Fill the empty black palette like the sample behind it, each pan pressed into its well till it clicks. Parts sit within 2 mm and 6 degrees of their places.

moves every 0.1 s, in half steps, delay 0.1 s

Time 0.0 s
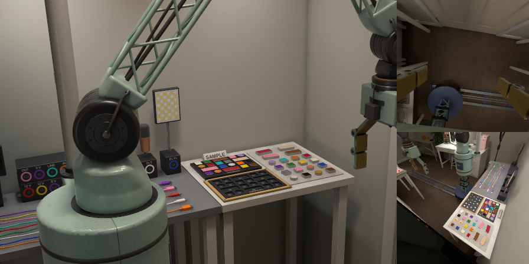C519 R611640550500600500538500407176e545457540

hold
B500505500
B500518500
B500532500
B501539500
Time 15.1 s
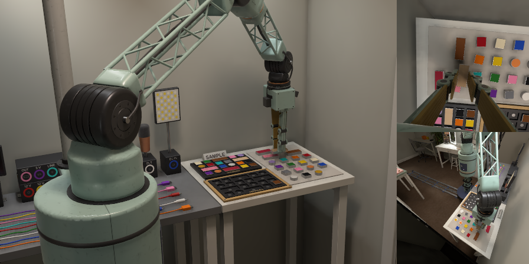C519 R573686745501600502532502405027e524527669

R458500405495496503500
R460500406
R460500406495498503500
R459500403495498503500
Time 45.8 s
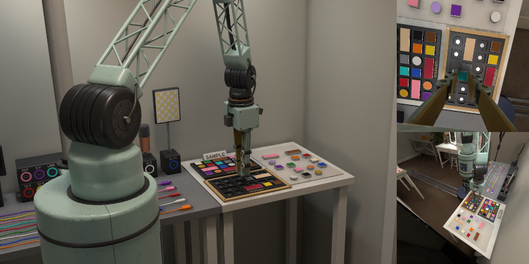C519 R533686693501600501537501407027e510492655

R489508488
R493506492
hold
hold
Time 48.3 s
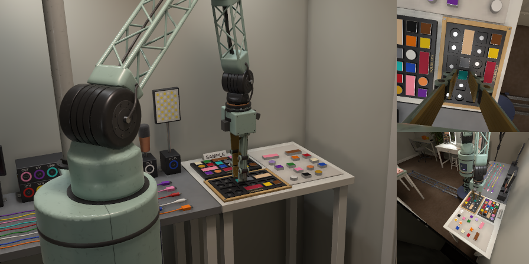C519 R530689690500600501537501407034e510494656

R539484531499498502500
R555490544
R567496554500498500500
R574500562501498498500
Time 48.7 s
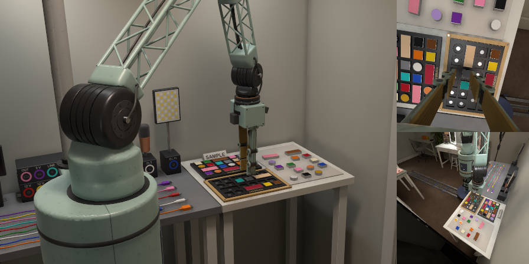C519 R540686698499600500538500407040e513494655

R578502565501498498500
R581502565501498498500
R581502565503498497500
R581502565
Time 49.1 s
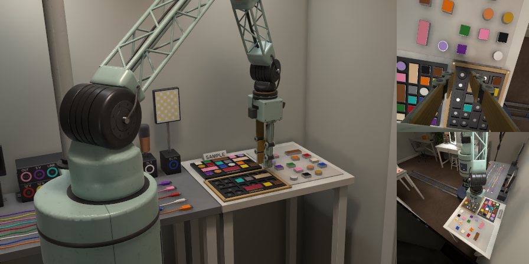C519 R557686711498600499540499408040e520503657

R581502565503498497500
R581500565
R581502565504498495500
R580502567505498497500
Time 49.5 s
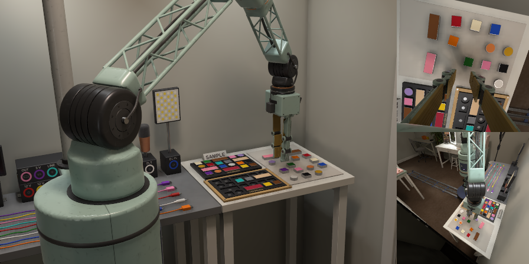C519 R574686725498600498541499409040e527514660

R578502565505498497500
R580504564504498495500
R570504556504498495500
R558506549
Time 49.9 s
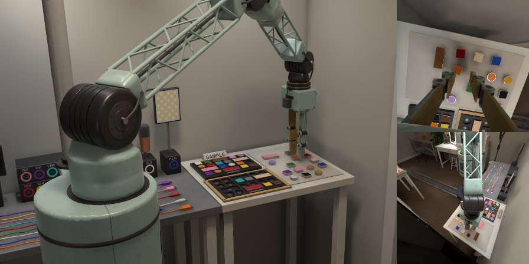C519 R591686739499600498542499409040e534530663

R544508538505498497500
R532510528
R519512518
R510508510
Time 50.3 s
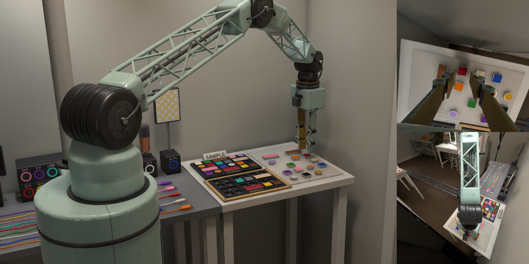C519 R600687746499600499543500410040e538543666

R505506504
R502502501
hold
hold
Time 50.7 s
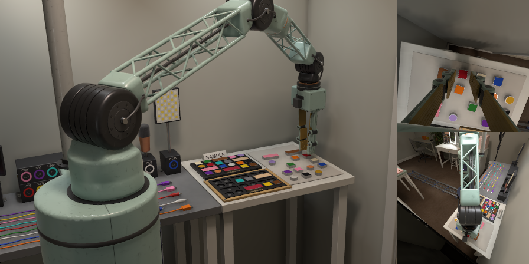C519 R601688747500600500543500410040e539545666

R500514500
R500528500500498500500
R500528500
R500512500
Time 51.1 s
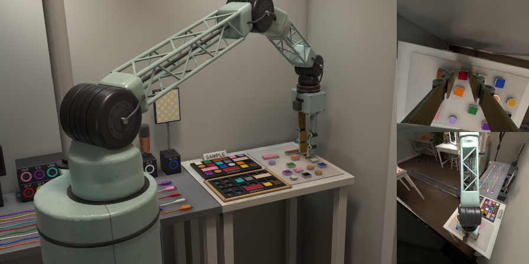C519 R601692747500600500544500410040e539547666

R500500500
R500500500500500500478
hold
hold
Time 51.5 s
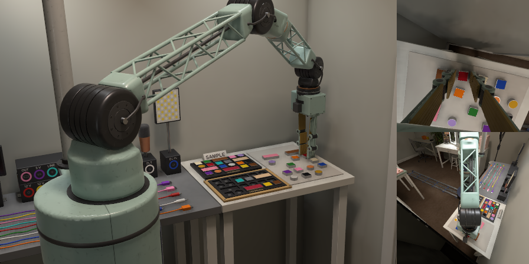C519 R601693747500600500544500410040e539548666

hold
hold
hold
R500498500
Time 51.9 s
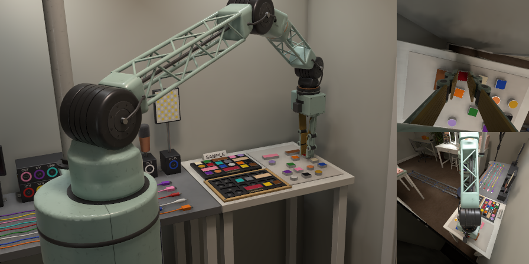C519 R601693747500600500544500410027e539548666

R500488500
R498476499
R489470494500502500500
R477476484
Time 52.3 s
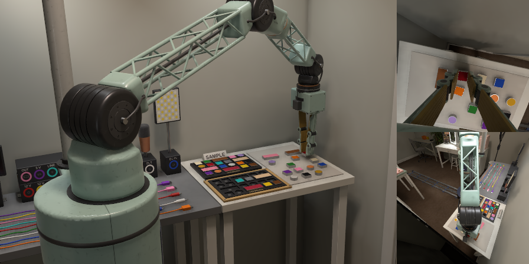C519 R601689747500600500544500410027e539546666

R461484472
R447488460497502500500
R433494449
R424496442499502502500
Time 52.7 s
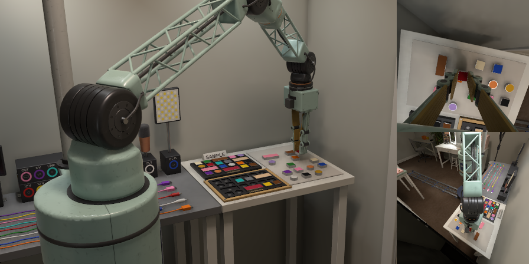C519 R591686740501600501542500409027e535533664

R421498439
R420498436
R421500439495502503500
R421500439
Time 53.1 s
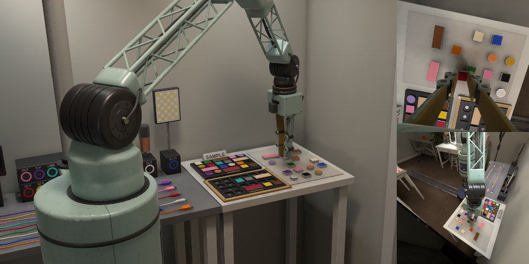C519 R574686727502600502542501409027e528516660

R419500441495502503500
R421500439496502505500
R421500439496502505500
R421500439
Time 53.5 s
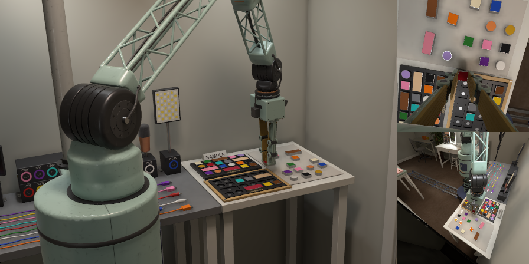C519 R557686713502600502540501408027e520504658

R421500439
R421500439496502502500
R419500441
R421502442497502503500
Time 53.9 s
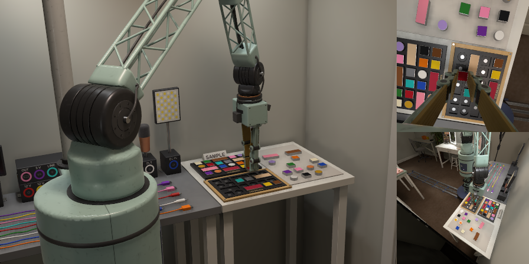C519 R540686700502600501539501408027e513496656

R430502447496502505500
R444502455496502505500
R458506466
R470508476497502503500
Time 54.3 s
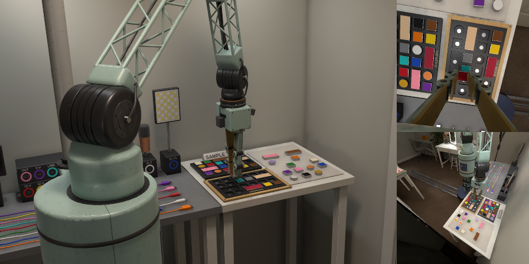C519 R525686690501600501538501407027e506490655

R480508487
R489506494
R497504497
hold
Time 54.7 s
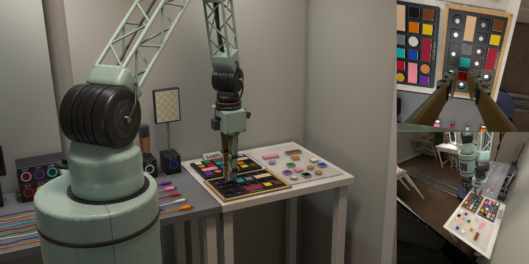C519 R522688687500600500537500407027e505490656

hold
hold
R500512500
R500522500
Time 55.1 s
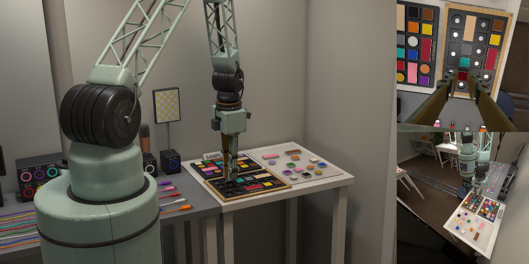C519 R522688687500600500537500407027e505490656

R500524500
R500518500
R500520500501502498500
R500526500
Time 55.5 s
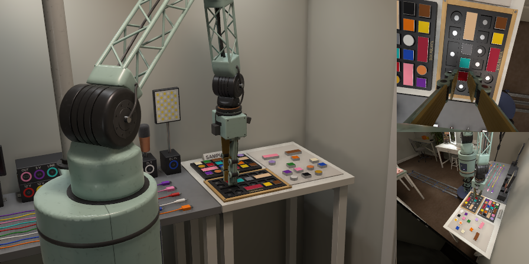C519 R522692687500600500537500407027e506494658

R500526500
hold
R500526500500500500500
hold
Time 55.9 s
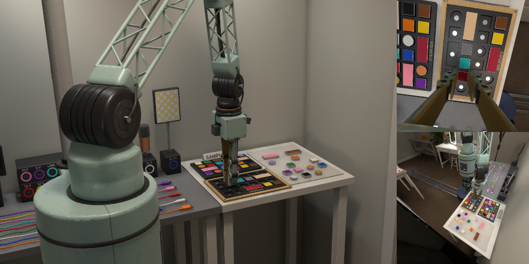C519 R522692687500600500537500407027e507494659

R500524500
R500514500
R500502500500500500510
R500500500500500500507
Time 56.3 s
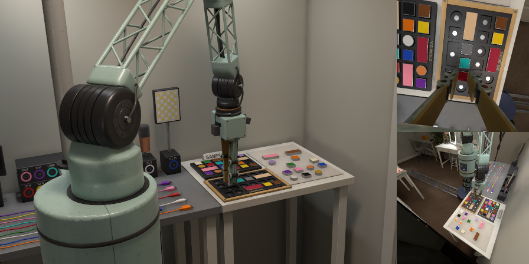C519 R522692687500600500537500407027e506494659

hold
hold
R500498500
R500486500
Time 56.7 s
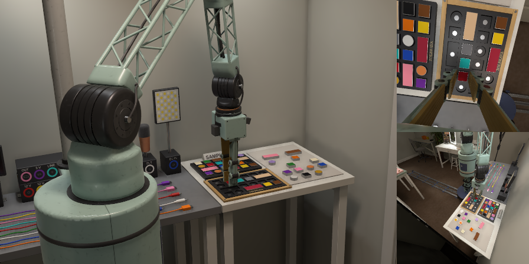C519 R522693687500600500537500407034e506494659

R502476501500500500506
R512472504
R527476511
R547484518
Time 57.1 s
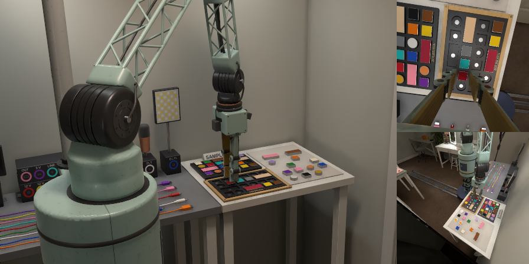C519 R523688687500600500537500407040e506491656

R565492524
R585498532
R595500538
R600500539
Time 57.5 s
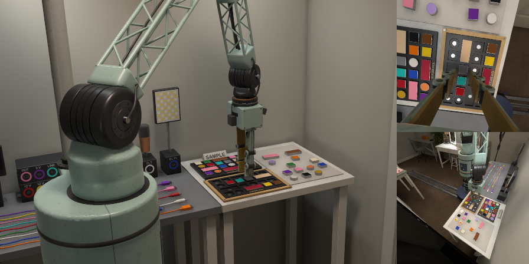C519 R539686693499600500537500407040e512492654

R600500539
R600500539
R601500540
R601502540
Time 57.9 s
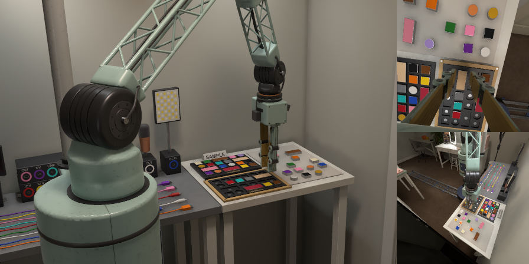C519 R560686702499600499537500407040e523500652

R602502538
R600502539
R598502538
R586504533
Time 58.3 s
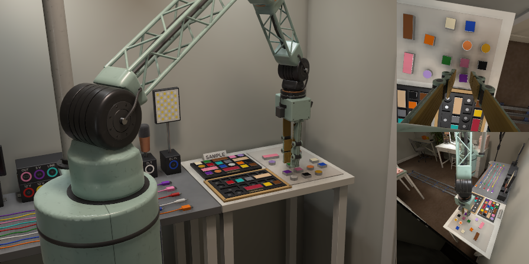C519 R582686710498600499537500407040e533510652

R574504529
R555506524
R537510517
R522510510
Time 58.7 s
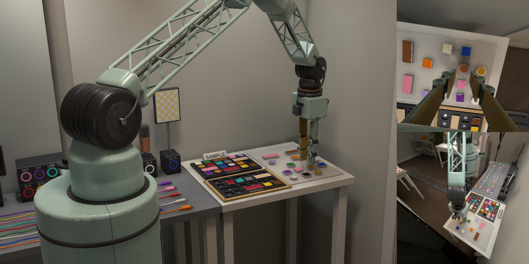C519 R596687715498600499537500407040e541520652

R513508506
hold
R503502500
hold
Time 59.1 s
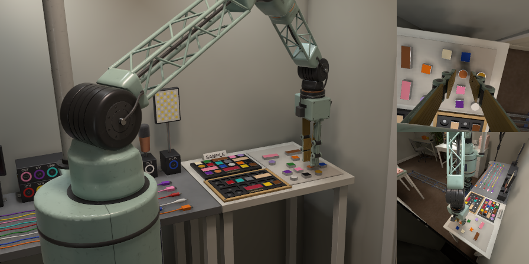C519 R599688716500600500537500407040e542522653

R500500500
R499502502
R500514500
R501528498
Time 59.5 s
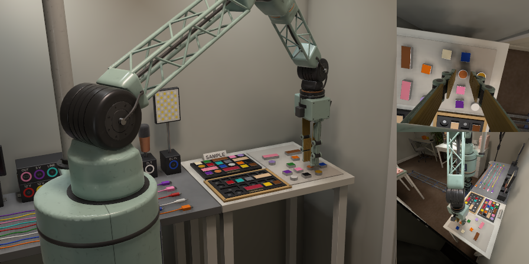C519 R599688717500600500537500407040e542522653

R501524498
R500510500
hold
R500502500500500500478
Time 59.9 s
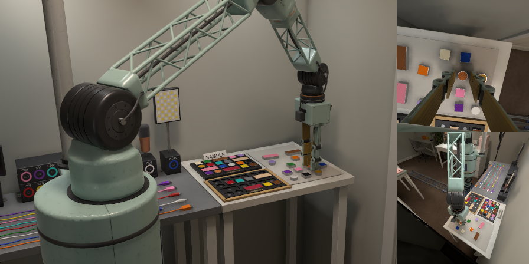C519 R599692716500600500537500407040e543525654

hold
hold
hold
hold
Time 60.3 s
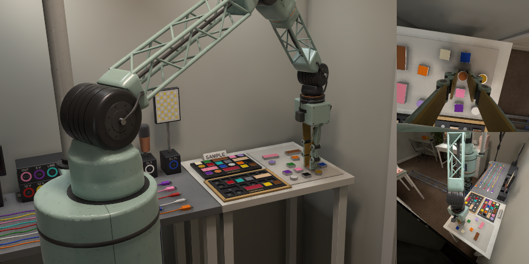C519 R599693716500600500537500407027e543525654

hold
R500498500
R500488500
R498476499
R489472494
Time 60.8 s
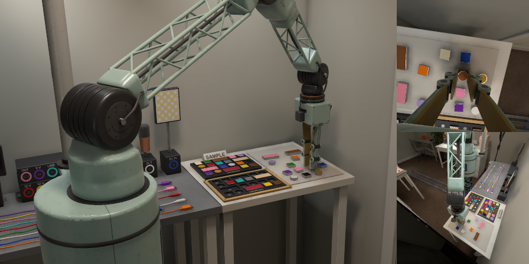C519 R599692716500600500537500407026e543524653

R476476486
R457484471
R440488460
R423494449
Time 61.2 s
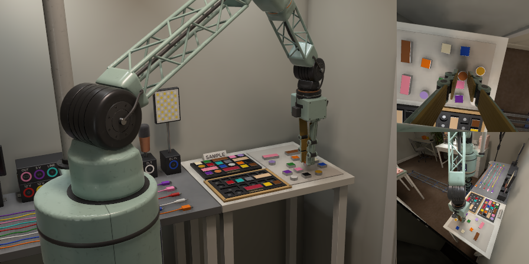C519 R594687713501600501537500407026e539517651

R413498443
R408500439
R408498439
R409500440
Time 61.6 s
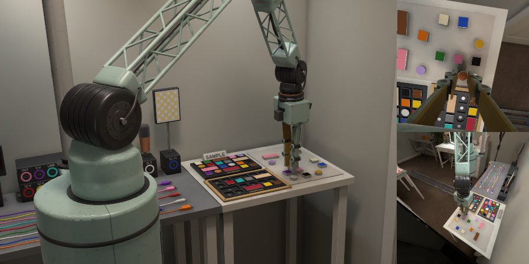C519 R576686701502600502537501407026e532504649

R408500439
R408500439
R409500437
R409502437
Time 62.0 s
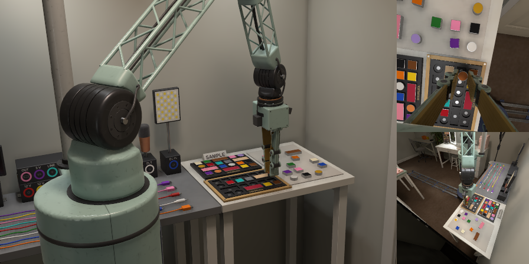C519 R556686688502600502537501407026e524494647

R411502442
R420502446
R434502455
R451504468
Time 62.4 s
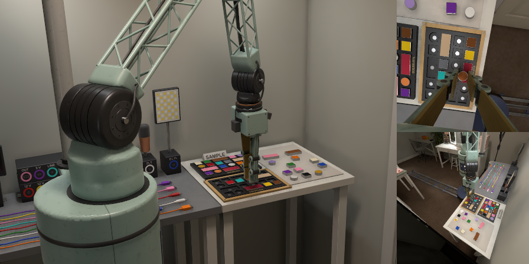C519 R537686675502600501537501407026e517488647

R465506477
R480510487
R489508491
R495504496
